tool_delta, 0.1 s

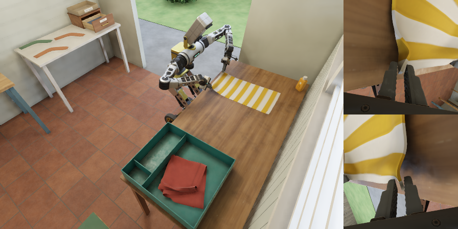R 276 1141 1353, 52 74 44, -46 67 -59, 13. L 433 1141 1561, -28 74 -62, -44 -67 -60, 13. Base. Camera 1180, -4 74 67, 100 5 0

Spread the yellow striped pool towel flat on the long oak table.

R498501498500500500509 L498498498500500500509 B500500500
